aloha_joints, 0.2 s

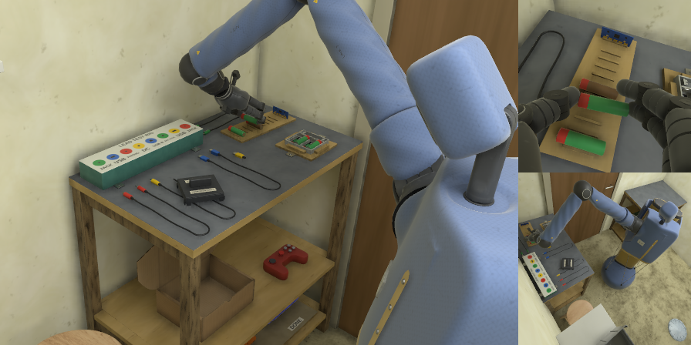R joints -41 141 -12 89 -68 7 -54, 577 -947 69, -32 -68 -66, -94 32 13, 50, tips 0 -41 176, 15 23 175, -15 40 179. Torso joints 531. Base. Camera 257 765 858, 14 -86 -50, -98 -19 6
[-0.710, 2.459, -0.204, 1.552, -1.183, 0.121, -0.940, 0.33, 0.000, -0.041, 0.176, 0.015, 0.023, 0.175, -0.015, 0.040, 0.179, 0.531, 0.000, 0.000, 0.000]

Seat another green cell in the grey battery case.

[-0.563, 2.443, -0.278, 1.704, -1.103, -0.020, -1.027, 0.23, 0.000, -0.028, 0.174, 0.015, 0.023, 0.175, -0.015, 0.020, 0.174, 0.531, 0.000, 0.000, 0.001]
